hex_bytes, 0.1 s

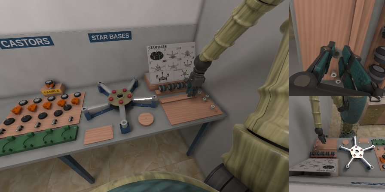R 313 506 603, 1 100 7, -5 -7 100, 20. Base. Head -24 42. Camera 624, 0 66 75, 100 0 0

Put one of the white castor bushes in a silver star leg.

91587D7EF7FD80E74EE6C800800800800800
